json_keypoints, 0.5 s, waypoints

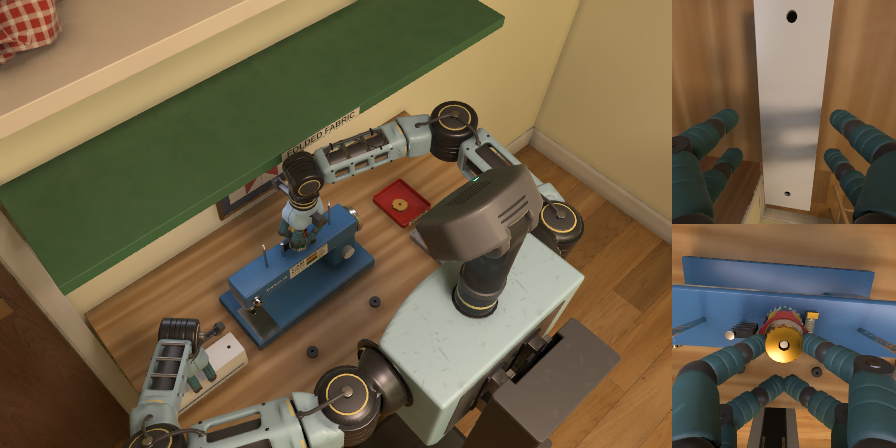R 486 1 243, 8 -1 -100, 8 -100 1, 23, tips 18 -19 131, 19 20 131, -19 6 126, -19 -6 126. L 447 348 104, 16 0 -99, -99 0 -16, 72, tips 19 44 131, 19 -44 131, -19 -44 131, -19 44 131. Base. Camera -141 444 1349, 44 -38 -81, -65 -76 0
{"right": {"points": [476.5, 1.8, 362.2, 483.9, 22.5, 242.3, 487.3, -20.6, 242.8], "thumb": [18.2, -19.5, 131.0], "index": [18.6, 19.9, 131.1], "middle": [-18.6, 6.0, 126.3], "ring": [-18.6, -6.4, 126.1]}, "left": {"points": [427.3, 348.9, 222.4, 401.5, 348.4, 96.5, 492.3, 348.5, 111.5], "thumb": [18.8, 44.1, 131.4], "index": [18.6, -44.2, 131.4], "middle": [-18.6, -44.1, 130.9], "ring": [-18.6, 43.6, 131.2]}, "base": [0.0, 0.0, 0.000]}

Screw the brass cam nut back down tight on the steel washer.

{"right": {"points": [476.0, 3.2, 362.6, 486.2, 18.0, 243.1, 483.6, -10.1, 242.8], "thumb": [18.9, -9.8, 127.5], "index": [17.6, 4.6, 125.4], "middle": [-18.6, 2.1, 124.7], "ring": [-18.6, -3.2, 124.5]}, "left": {"points": [427.2, 349.0, 222.5, 401.3, 348.4, 96.6, 492.3, 348.6, 111.7], "thumb": [18.1, 44.2, 131.3], "index": [18.6, -44.5, 131.4], "middle": [-18.6, -44.5, 130.9], "ring": [-18.6, 43.9, 131.2]}, "base": [0.0, 0.1, 0.000]}
